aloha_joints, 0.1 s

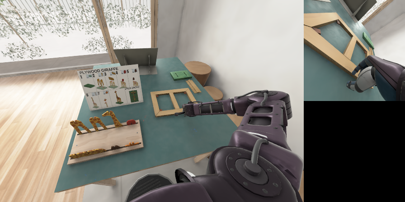R joints 70 77 -113 108 20 -56 94, 406 -417 843, -7 -16 -98, 88 -47 1, 11, tips 13 23 105, 12 57 106, 5 36 62, -8 34 55, -18 33 50. Torso joints 723. Base. Head -24 48. Camera 122 -35 1442, 61 -27 -74, -41 -91 0
[1.219, 1.338, -1.973, 1.877, 0.356, -0.970, 1.636, 0.14, 0.013, 0.023, 0.105, 0.012, 0.057, 0.106, 0.005, 0.036, 0.062, -0.008, 0.034, 0.055, -0.018, 0.033, 0.050, 0.723, 0.000, 0.000, 0.000, -0.421, 0.839]

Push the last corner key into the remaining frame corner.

[1.167, 1.302, -1.978, 1.864, 0.319, -0.970, 1.705, 0.14, 0.013, 0.023, 0.105, 0.013, 0.057, 0.106, 0.005, 0.037, 0.062, -0.008, 0.034, 0.055, -0.018, 0.033, 0.050, 0.723, 0.000, 0.000, 0.000, -0.418, 0.839]
